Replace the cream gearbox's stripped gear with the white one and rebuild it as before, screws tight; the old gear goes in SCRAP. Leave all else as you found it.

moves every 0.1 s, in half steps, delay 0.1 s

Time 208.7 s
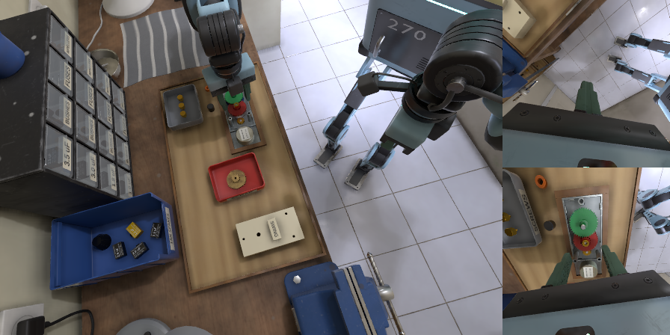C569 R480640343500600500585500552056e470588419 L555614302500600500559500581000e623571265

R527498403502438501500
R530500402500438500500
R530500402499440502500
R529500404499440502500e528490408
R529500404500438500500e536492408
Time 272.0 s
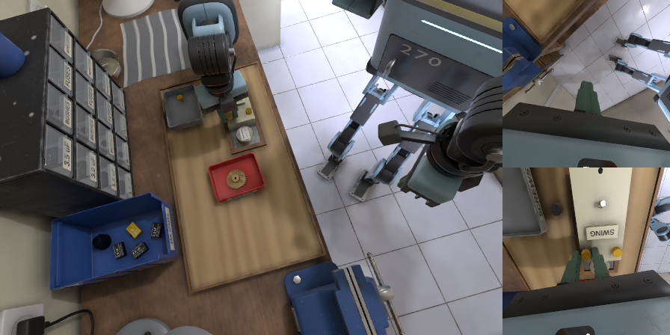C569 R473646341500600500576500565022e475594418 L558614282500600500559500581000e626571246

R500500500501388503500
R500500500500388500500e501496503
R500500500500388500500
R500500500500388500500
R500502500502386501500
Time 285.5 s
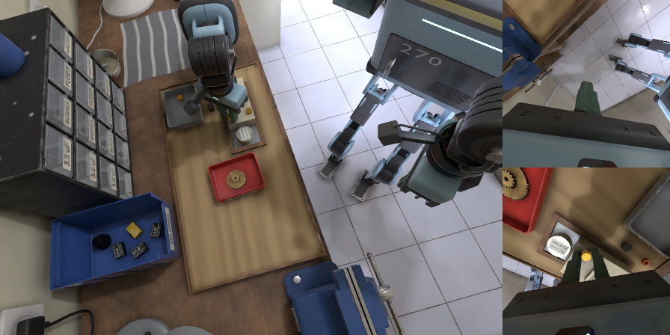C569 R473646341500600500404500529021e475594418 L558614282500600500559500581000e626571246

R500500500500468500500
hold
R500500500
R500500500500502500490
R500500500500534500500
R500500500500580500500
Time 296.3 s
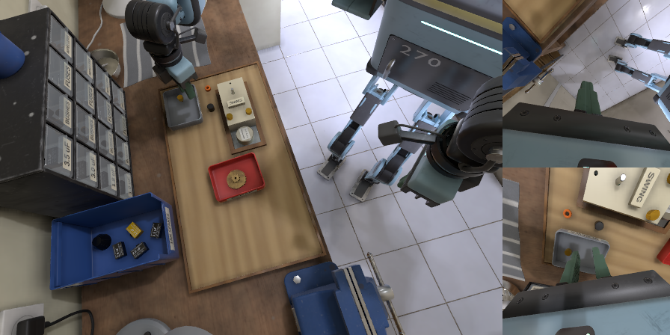C569 R441640361500600500585500448024e478593428 L558614282500600500559500581000e626571246

R460524524501404503500
R469532518499410502500
R481540511502418501500
R489528505502442501500
R497512501500476500500
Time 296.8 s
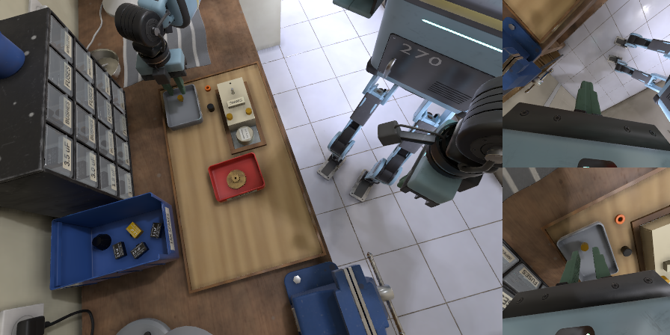C569 R434648365500600500598500518024e478594428 L558614282500600500559500581000e626571246

hold
hold
R502510501
R502520501
R500524500
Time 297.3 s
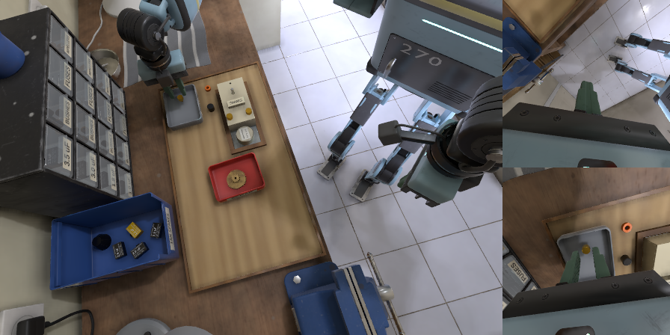C569 R434651365500600500597500523024e478595428 L558614282500600500559500581000e626571246

R500520500
R501512498
hold
R500500500
hold
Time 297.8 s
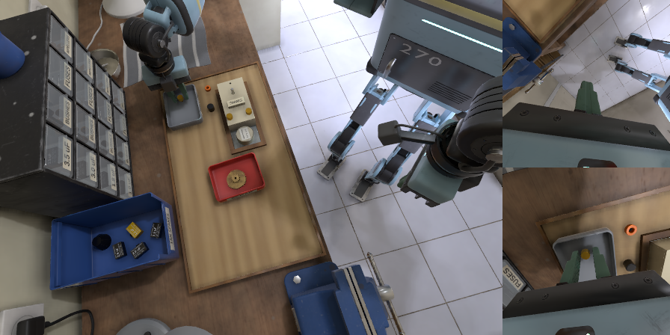C569 R434654365500600500597500523024e478596428 L558614282500600500559500581000e626571246

R500500500500498500488
hold
R500500500500500500500
R500500500500500500495
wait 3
R500498500
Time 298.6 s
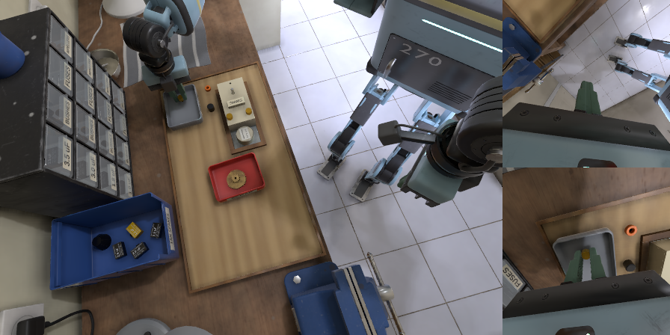C569 R434654365500600500597500524014e478596428 L558614282500600500559500581000e626571246

R500492500500498500500
R500474500500480500500
R500454500500456500500
R509442501500428500500
R522440503502406501500
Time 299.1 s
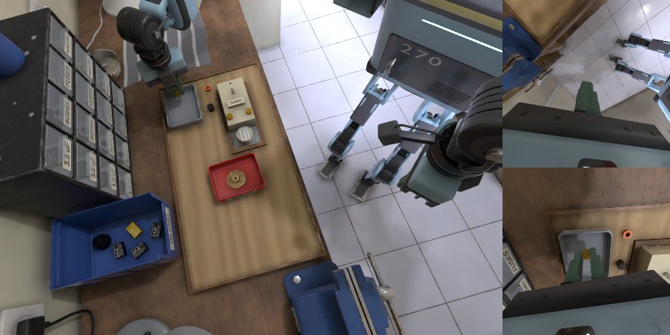C569 R435645365500600500584500554014e478594429 L558614282500600500559500581000e626571246

R539450507502398501500
R554464510500396500500
R565480510500396500500
R568492510500398500500
R570500511503396499500
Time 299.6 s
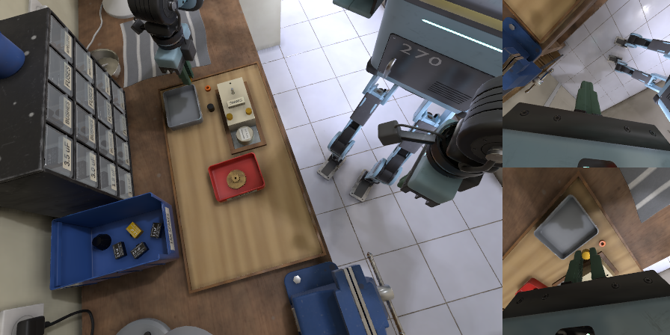C569 R450636367499600499502501600014e482592437 L558614282500600500559500581000e626571246

R570502511502396501500
R568502510500396500500
R568504510501398498500
R564512509503402499500
R553520507500412500500
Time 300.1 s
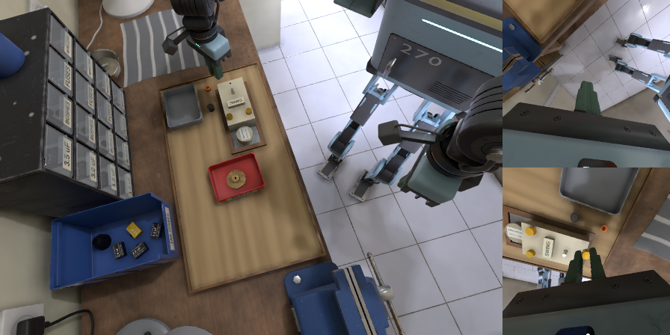C569 R469637370500600500418500557014e486592445 L558614282500600500559500581000e626571246

R529518503500446500500
R509512501501482498500
R500506500501496498500
R497502501500500500500
hold
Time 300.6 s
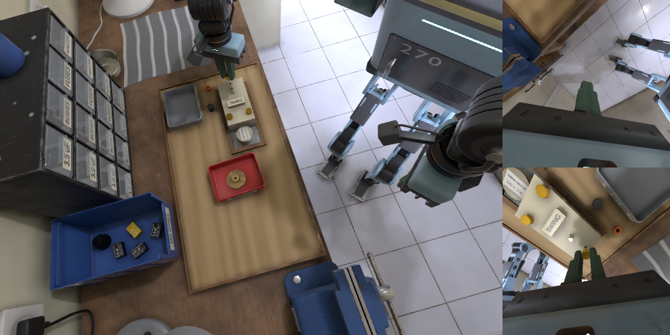C569 R472640371500600500406500535014e487592446 L558614282500600500559500581000e626571246

hold
R500500500
R501502498
R503506499
R503510499
R500510500
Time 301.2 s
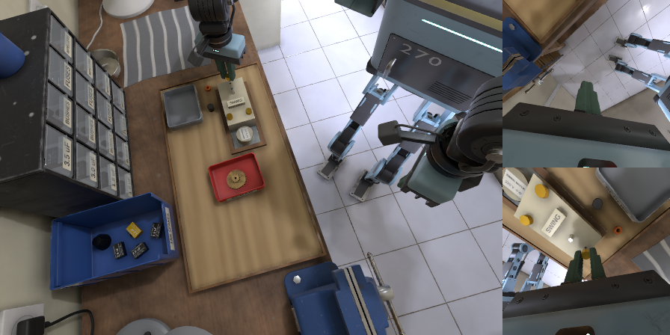C569 R473641371500600500407500536014e487592446 L558614282500600500559500581000e626571246

R500510500
R500510500
R500512500
R500512500
R500512500
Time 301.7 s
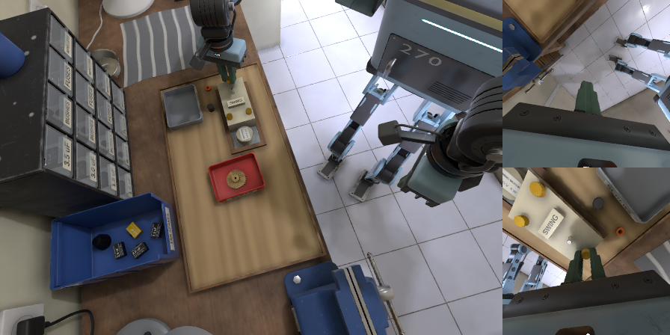C569 R473645371500600500407500536014e487592446 L558614282500600500559500581000e626571246

R500510500
hold
hold
R500506500500546500500
R500506500498594499500
R499506502498612499500
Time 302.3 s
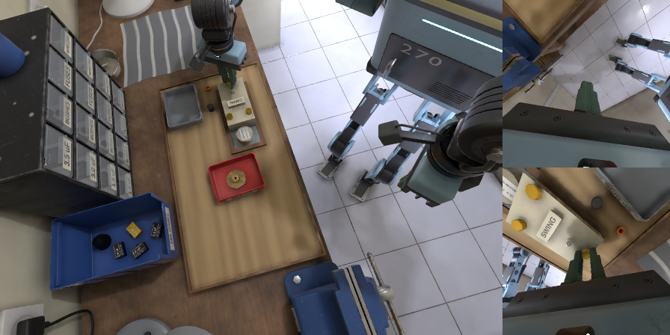C569 R473645371500600500424500565014e487592446 L559614282500600500559500581000e626571246

R499504502499616497500
R499504502499618497500
R499504502501620498500
R499504502500620500500
R499504502498618499500
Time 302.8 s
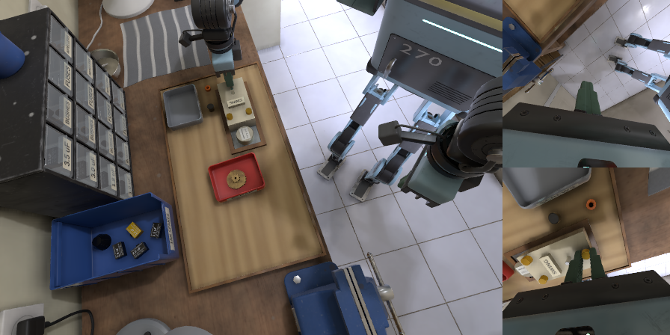C569 R473645370500600500513500599014e487592446 L559614282500600500559500581000e626571246

R499504502498618499500
R499504502499618497500
R499504502499618497500
R499504502500618500500
R499504502500618500500
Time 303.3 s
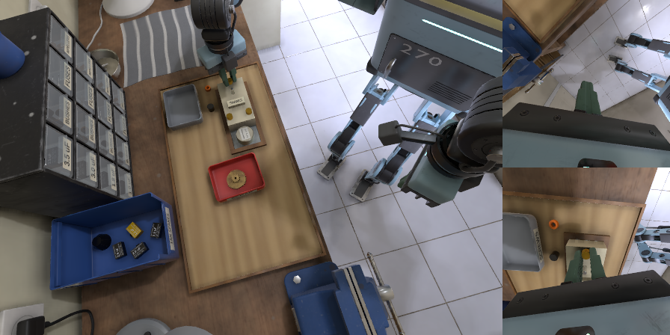C569 R473645370500600499595500533014e487592446 L558614282500600500559500581000e626571246

R499504502501620498500
R501504503499620497500
R501504503498618499500
R501504503501618498500
R501504503501618498500
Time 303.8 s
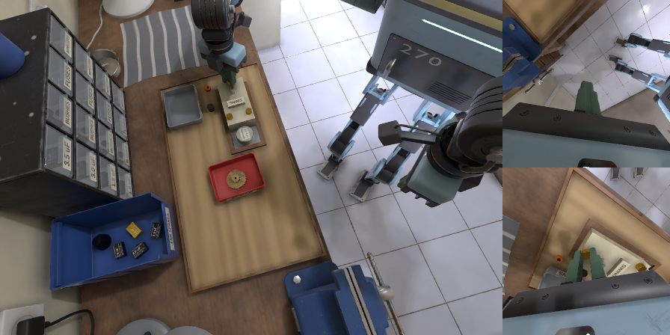C569 R473645370500600500562500422014e487592446 L558614282500600500559500581000e626571246

R501504503499618497500
R501504503499618497500
R501504503501618498500
R502504501501618498500
R502504501499618497500
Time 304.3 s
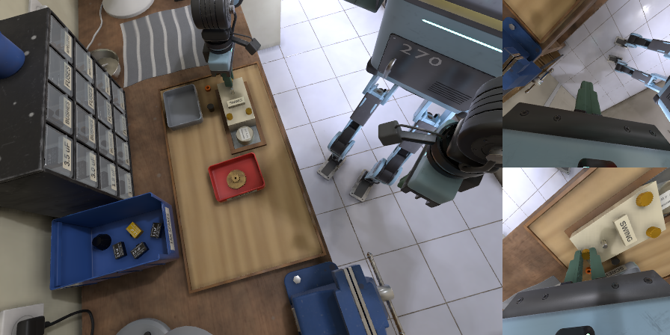C569 R473645370500600500468500405014e487592446 L558614282500600500559500581000e626571246

R500504500499618497500
R500504500499620497500
R500504500498614499500
R500504500500574500500
hold
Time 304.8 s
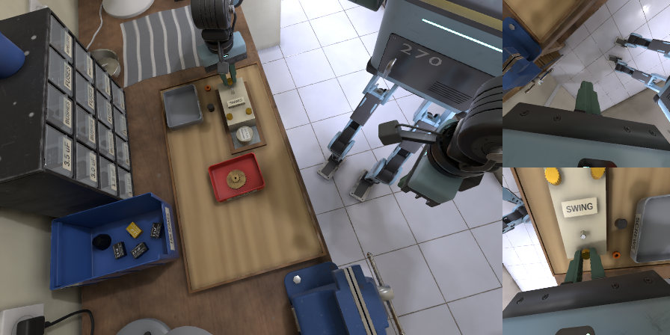C569 R473645371500600500401500484014e487592446 L559614282500600500559500581000e626571246

hold
R500504500500502500500
hold
hold
R500500500
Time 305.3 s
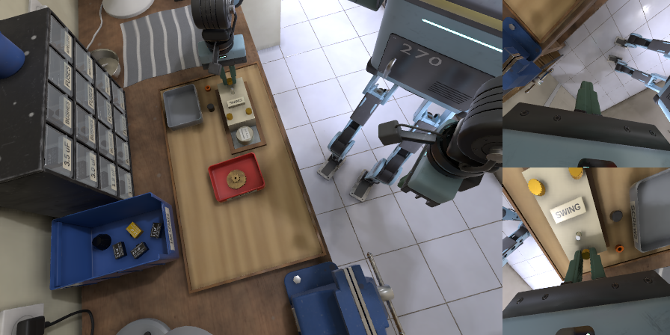C569 R473645371500600500401500487014e487592446 L558614282500600500559500581000e626571246

hold
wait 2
R500502500500454500510
R500504500500408500508
R500504500502392501500
R500500500502390501500
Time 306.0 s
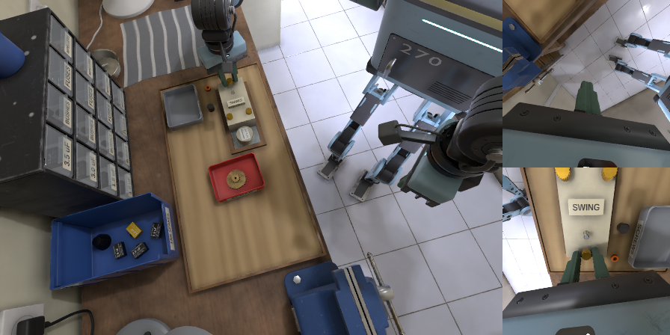C569 R473646371500600500429500429022e487592446 L558614282500600500559500581000e626571246

R500500500500388500500
R500500500500388500500
R500500500501388503500
R500500500501386503500
R500500500500388500500
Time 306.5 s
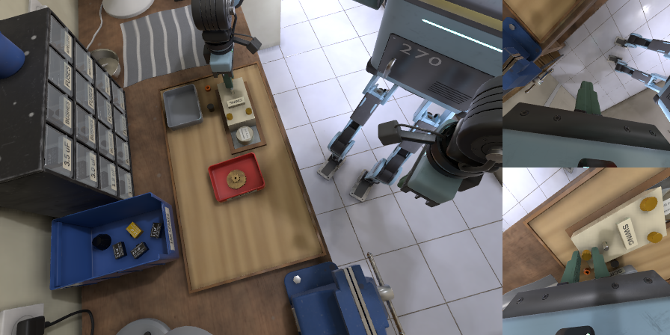C569 R473646371500600500528500404022e487592446 L558614282500600500559500581000e626571246

R500500500500388500500
R500500500502388501500
R500500500501388503500
R500500500500386500500
R499500502500388500500
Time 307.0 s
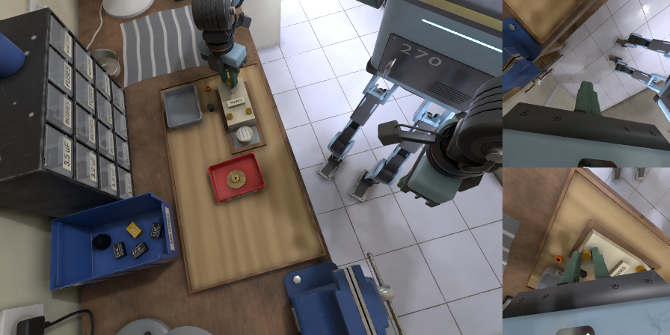C569 R473646371500600500595500468022e487592446 L558614282500600500559500581000e626571246

R500500500500388500500
R500500500502388501500
R500500500501386503500
R500500500499386502500
R500500500500388500500
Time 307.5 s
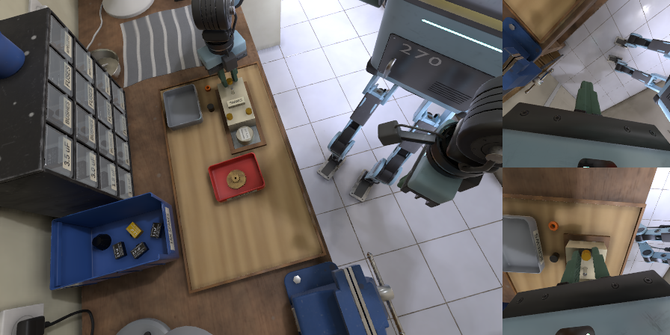C569 R473646371500600500565500576022e487592447 L558614282500600500559500581000e626571246

R500500500502388501500
R500500500502388501500
R500500500502388501500
R500502500500388500500
R500502500500388500500
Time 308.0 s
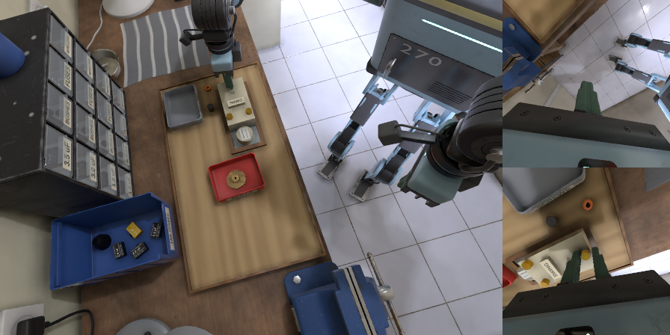C569 R473646371500600500476500597022e487592446 L558614282500600500559500581000e626571246

R500500500502388501500
R500500500502388501500
R500500500502388501500
R500500500500416500500
R500500500500462500500
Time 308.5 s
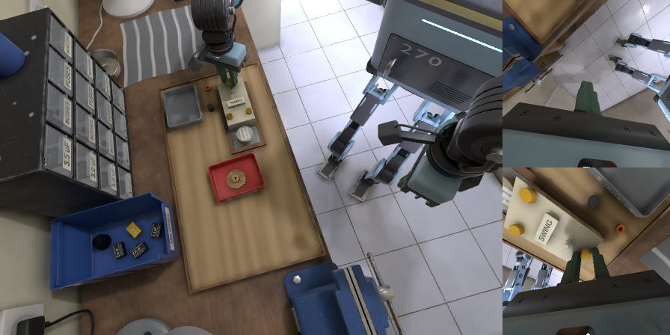C569 R473646371500600500405500531022e487593446 L558614282500600500559500581000e626571246

hold
hold
R500500500500548500490
R500500500498596499500
R500500500498612499500
